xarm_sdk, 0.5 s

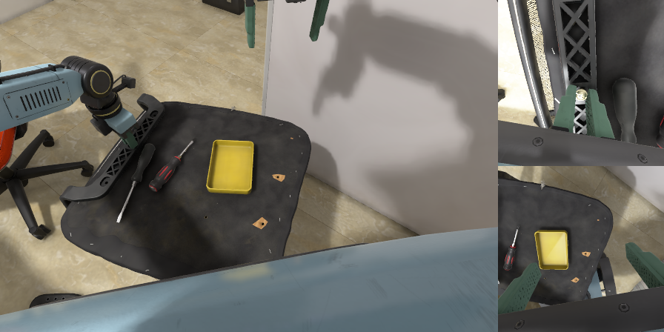R 521 -156 843, 0 0 -100, 0 -100 0, 110. L 551 229 574, 1 0 -100, -72 -69 -1, 14. Camera 89 -12 1111, 52 -9 -85, -18 -98 0
right.set_servo_cartesian([520.7, -155.8, 843.2, -180.0, 0.0, 0.0])
right.set_gripper_position(850)
left.set_servo_cartesian([551.4, 228.9, 574.1, -179.6, -0.3, -46.1])
left.set_gripper_position(109)

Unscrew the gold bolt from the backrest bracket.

left.set_servo_cartesian([551.4, 228.8, 574.1, -179.4, 0.6, -98.9])
left.set_gripper_position(225)
